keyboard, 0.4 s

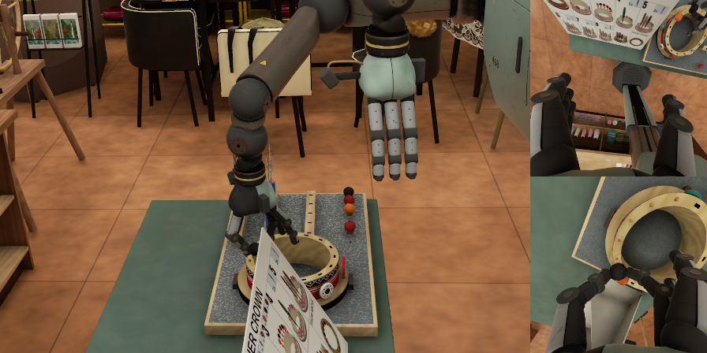R -58 791 1267, 1 100 0, 86 -1 51, 18, tips 0 -19 144, 23 77 145, 0 17 146, -23 78 145. L 154 469 1010, 0 100 0, -5 0 100, 126, tips 0 76 145, 23 -74 147, 0 -74 147, -23 -74 147. Base. Camera 1727, -2 45 89, 100 5 0

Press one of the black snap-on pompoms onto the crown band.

R> a3 f6 s2 x15 thumb 0 -2 1 middle 0 4 2
